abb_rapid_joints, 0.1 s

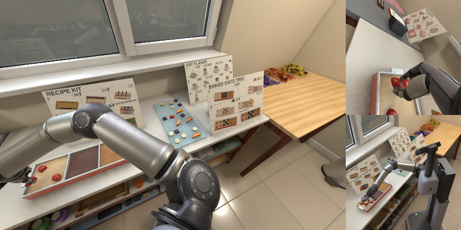R joints 111 9 50 69 -91 -45 65, 646 11 79, -1 1 -100, 100 2 -1, 11, tips 13 23 104, 12 55 105, 5 38 54, -8 35 48. Torso joints 658. Base. Head -67 45. Camera 83 -75 574, 27 -65 -71, -92 -38 0
MoveAbsJ [110.9,9.3,50.5,68.8,-90.8,-44.8,64.8], vmax, fine, tool0;
g_MoveTo 10.6;
Set_thumb [12.7,23.2,104.5];
Set_index [12.5,55.2,105.3];
Set_middle [5.3,37.6,53.9];
Set_ring [-8.2,34.9,48.4];
Set_torso [658.4];
Set_base [0.0,0.0,0.0];
Set_head [-67.4,45.2];

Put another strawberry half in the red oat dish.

MoveAbsJ [109.9,7.4,49.6,67.5,-92.0,-44.3,67.0], vmax, fine, tool0;
g_MoveTo 0.0;
Set_thumb [13.4,29.9,103.1];
Set_index [13.1,48.5,104.0];
Set_ring [-8.2,34.4,48.7];
Set_base [0.2,0.1,0.0];
